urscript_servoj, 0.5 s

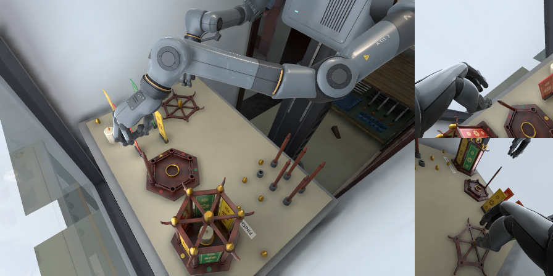R joints -20 35 -4 132 40 -67 -10, 421 -270 166, -1 1 -100, 87 50 0, 30, tips 17 24 124, 26 70 124, 6 69 124, -13 40 67. L joints 64 10 -44 58 23 -70 46, 748 -22 303, 3 1 -100, -100 7 -3, 25, tips 16 -26 123, 25 -68 124, 6 -68 124, -13 -40 67. Torso joints 800. Base. Camera 827 353 748, -39 -47 -79, -80 60 4
servoj([-0.3509, 0.6070, -0.0723, 2.2995, 0.6963, -1.1756, -0.1721]) # right
rq_move(176) # right
set_thumb([0.017, 0.024, 0.124]) # right
set_index([0.026, 0.070, 0.124]) # right
set_middle([0.006, 0.069, 0.124]) # right
set_ring([-0.013, 0.040, 0.067]) # right
servoj([1.1151, 0.1662, -0.7624, 1.0097, 0.4023, -1.2284, 0.7997]) # left
rq_move(187) # left
set_thumb([0.016, -0.026, 0.123]) # left
set_index([0.025, -0.068, 0.124]) # left
set_middle([0.006, -0.068, 0.124]) # left
set_ring([-0.013, -0.040, 0.067]) # left
set_torso([0.800])
set_base([0.000, 0.000, 0.0000])

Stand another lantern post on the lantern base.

set_index([0.025, 0.070, 0.124]) # right
set_middle([0.006, 0.070, 0.124]) # right
servoj([1.0346, 0.1858, -0.7717, 1.1056, 0.3641, -1.2603, 0.8303]) # left
set_index([0.026, -0.068, 0.124]) # left
set_base([0.000, 0.000, -0.0004])
